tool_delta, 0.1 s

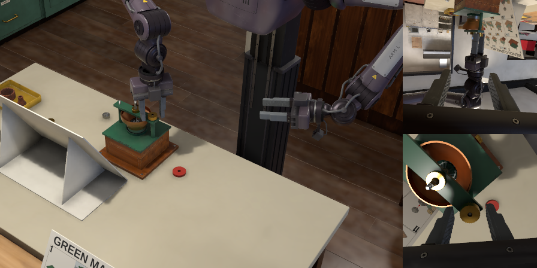R -108 1026 1335, 0 100 0, 96 0 30, 44. L 206 972 1303, -97 12 21, -21 0 -98, 53. Base. Camera 1200, 2 63 77, 100 -3 0

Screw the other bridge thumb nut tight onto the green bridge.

R503496479500500498500 L500500500 B500500500
